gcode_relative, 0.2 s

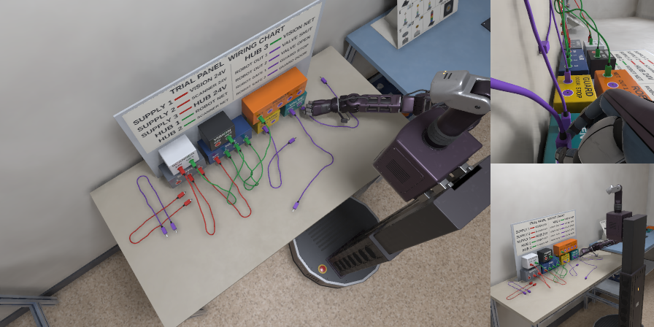R 501 -43 45, 74 22 -63, 1 94 34, 3, tips 13 28 104, 14 50 105, 6 38 52, -8 36 47, -18 35 42. Base. Camera 7 613 1322, 32 -21 -92, -58 -82 -1

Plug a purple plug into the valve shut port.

G91 G1 X6.6 Y0.1 Z0.3 A-0.5 B-0.5 C0.4 S0.0
